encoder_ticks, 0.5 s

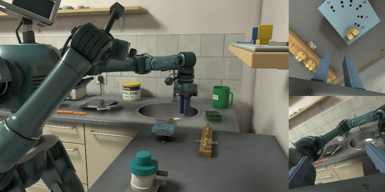R joints 60 31 -24 102 -47 77 -25, 387 -60 365, -32 95 -7, 93 29 -23, 110. L joints 87 49 -79 87 -92 98 -100, 514 287 105, -1 0 -100, -68 74 0, 25. Torso joints 405. Base. Camera 722 -662 384, -36 91 -22, 93 37 -1
2726,2404,1772,3206,1512,2927,1767,110,3035,2609,1145,3035,999,3167,906,25,405,0,0,2048

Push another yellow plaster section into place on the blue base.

2726,2404,1772,3206,1512,2927,1767,110,3039,2525,1144,2831,969,3157,1143,25,405,0,0,2048
